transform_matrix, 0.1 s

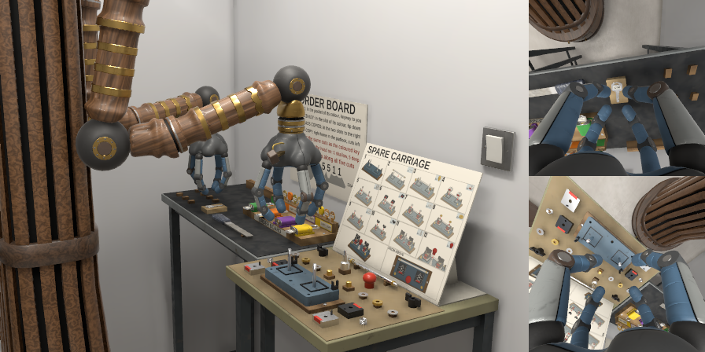R 374 -304 184, 0 0 -100, 10 100 0, 78, tips 0 -49 179, 49 0 179, 0 48 179, -48 0 179. L 463 357 82, 1 -2 -100, -59 81 -2, 37, tips 0 28 179, 29 0 179, 0 -28 179, -28 0 179. Base. Camera -354 -1538 598, 46 86 -23, 88 -47 0
right matrix: -0.995 0.098 0.000 0.374 0.098 0.995 0.000 -0.304 0.000 0.000 -1.000 0.184; gripper: 0.078; thumb: 0.000 -0.049 0.179; index: 0.049 0.000 0.179; middle: 0.000 0.048 0.179; ring: -0.048 0.000 0.179
left matrix: -0.810 -0.587 0.012 0.463 -0.587 0.809 -0.017 0.357 0.000 -0.021 -1.000 0.082; gripper: 0.037; thumb: 0.000 0.028 0.179; index: 0.029 0.000 0.179; middle: 0.000 -0.028 0.179; ring: -0.028 0.000 0.179
base: 0.000 0.000 0.000

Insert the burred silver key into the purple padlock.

right matrix: -0.995 0.098 0.000 0.374 0.098 0.995 0.000 -0.303 0.000 0.000 -1.000 0.184; middle: 0.000 0.049 0.179
left matrix: -0.778 -0.629 0.012 0.462 -0.629 0.778 -0.016 0.357 0.001 -0.020 -1.000 0.066; gripper: 0.028; thumb: 0.000 0.024 0.179; index: 0.024 0.000 0.179; middle: 0.000 -0.024 0.179; ring: -0.024 0.000 0.179
